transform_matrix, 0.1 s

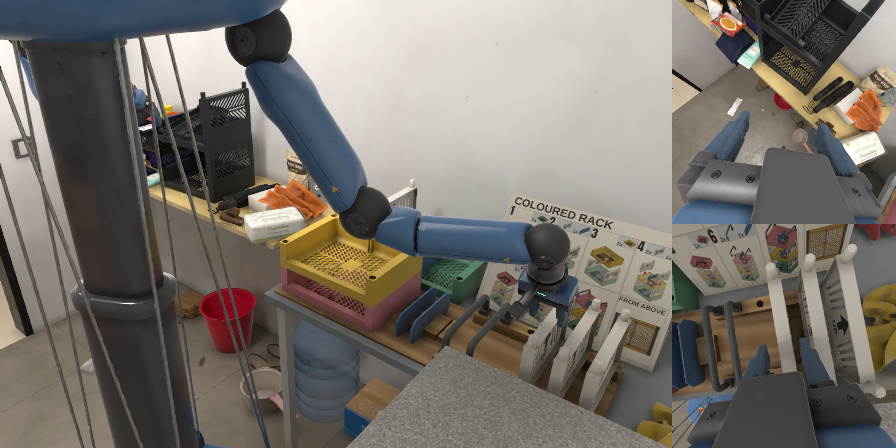R 99 -777 986, 42 -21 -88, -45 -89 0, 44. L 591 361 1172, 64 9 -76, 14 -99 0, 94. Base. Camera -851 -557 1624, 87 19 -45, 21 -98 0
right matrix: 0.788 -0.452 0.417 0.099 -0.401 -0.892 -0.210 -0.777 0.467 -0.002 -0.884 0.986; gripper: 0.044
left matrix: 0.757 0.138 0.638 0.591 0.108 -0.990 0.087 0.361 0.644 0.003 -0.765 1.172; gripper: 0.094
base: 0.000 0.000 0.000

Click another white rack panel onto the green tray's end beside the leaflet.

right matrix: 0.788 -0.453 0.416 0.118 -0.401 -0.892 -0.211 -0.787 0.467 -0.001 -0.884 0.965
left matrix: 0.758 0.138 0.638 0.592 0.108 -0.990 0.087 0.361 0.644 0.003 -0.765 1.172
